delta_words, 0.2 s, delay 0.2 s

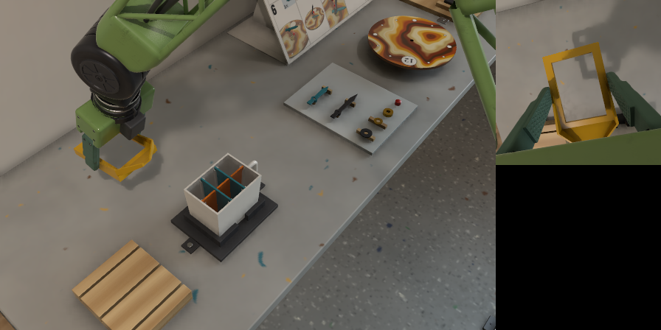R -220 618 568, -25 94 22, 61 -2 79, 82. Camera 743, 0 76 65, 100 0 0

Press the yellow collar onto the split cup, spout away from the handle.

R right 30 up 6 near 8 tipaway 1 cw 17 close 10
